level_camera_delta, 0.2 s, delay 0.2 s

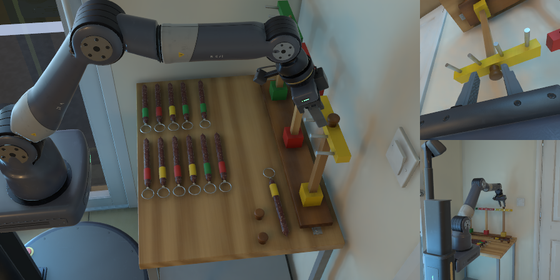R 247 719 709, 49 87 -2, 3 0 100, 40. Base. Camera 1078, 1 75 66, 100 -1 0

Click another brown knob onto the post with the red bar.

R422538485499520497500
